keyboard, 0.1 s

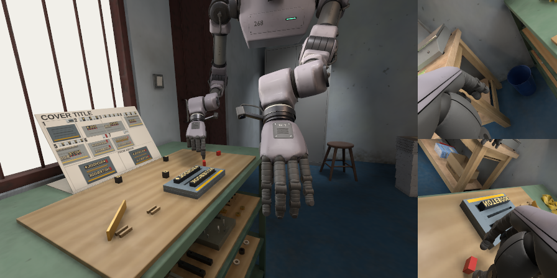R -40 230 782, 1 100 -1, -3 -1 -100, 17, tips 15 24 124, 22 69 126, 5 44 74, -11 41 66, -27 37 59. L 111 187 351, 0 100 0, 25 0 97, 96, tips 15 12 123, 26 -105 124, 5 -106 125, -16 -106 122, -40 -102 103. Base. Camera 292, -1 21 98, 100 5 0

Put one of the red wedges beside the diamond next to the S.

R> x1
